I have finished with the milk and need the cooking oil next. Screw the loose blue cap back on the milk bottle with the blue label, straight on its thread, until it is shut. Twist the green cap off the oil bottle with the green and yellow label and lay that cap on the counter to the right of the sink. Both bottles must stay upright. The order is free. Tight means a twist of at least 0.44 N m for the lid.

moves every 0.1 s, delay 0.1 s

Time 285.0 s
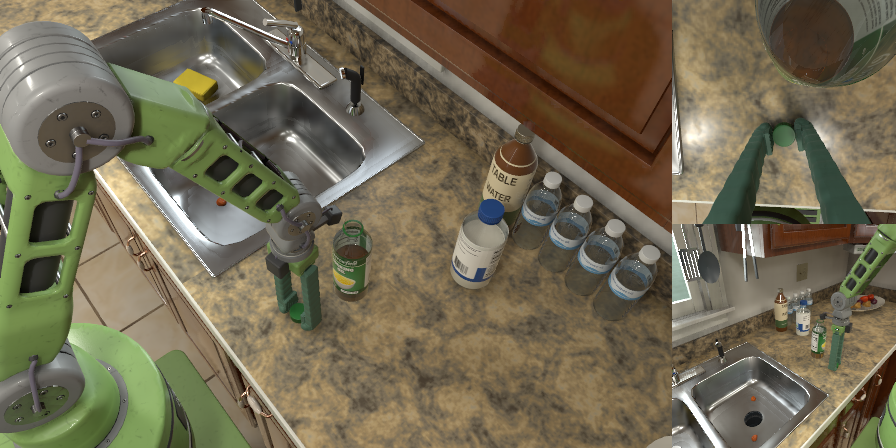C554 R478763383500600500576500435034e432601354

hold
hold
hold
hold
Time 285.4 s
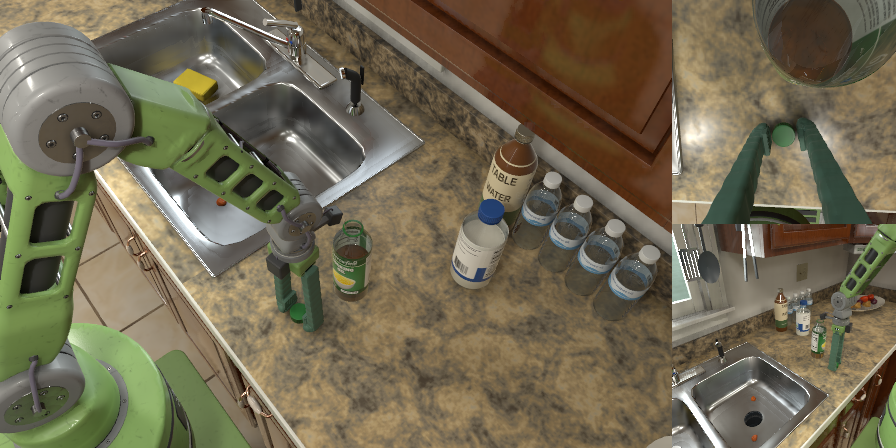C554 R478763382500600500576500435049e432601353

hold
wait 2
R499490500
R499478500500500500540
R499465500501500498540
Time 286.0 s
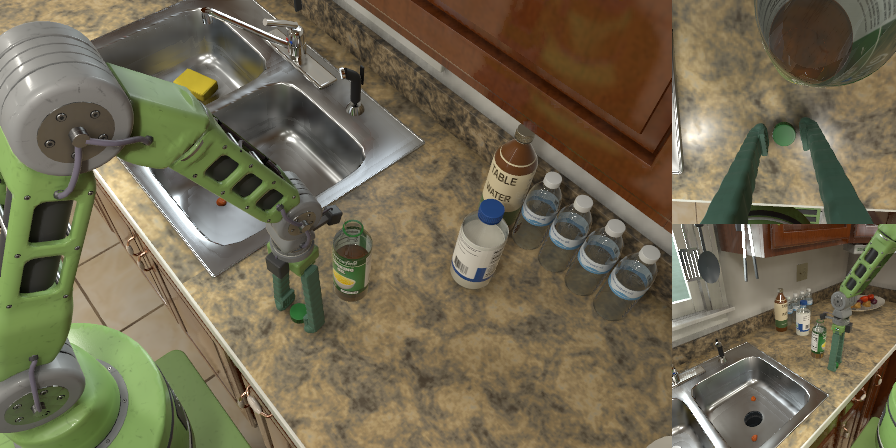C554 R478760383500600500576500435050e429599351

R498457499502500497540
R496452497504500494540
R495450496506500491540
R494449496507500490540
